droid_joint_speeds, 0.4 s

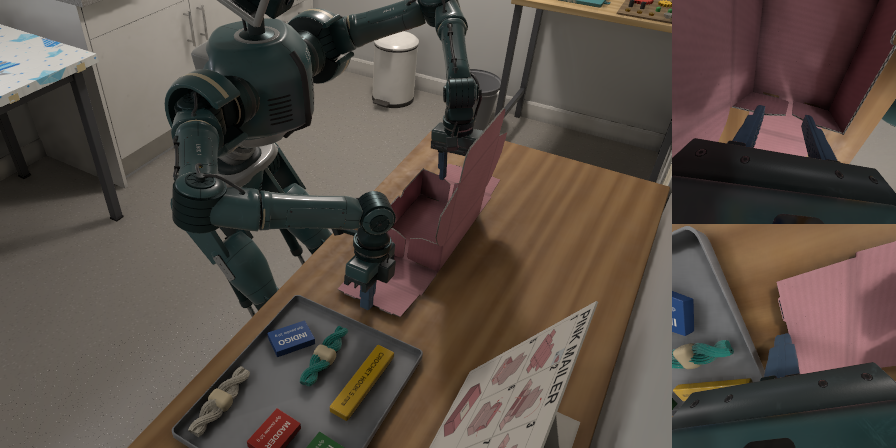R joints 95 52 -104 95 -91 83 -137, 487 -293 823, 0 -8 -100, 0 100 -8, 0. L joints 115 25 -120 94 108 -69 150, 494 109 885, 8 0 -100, -100 0 -8, 53. Torso joints 292. Base. Camera 872 -1025 1682, -41 66 -63, 85 53 0

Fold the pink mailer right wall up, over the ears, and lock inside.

[0.13, -0.06, 0.09, 0.03, 0.11, 0.18, 0.08, 1.00, 0.00, 0.00, 0.00, 0.00, 0.00, 0.00, 0.00, 0.53, 0.000, 0.000, 0.000, 0.000]
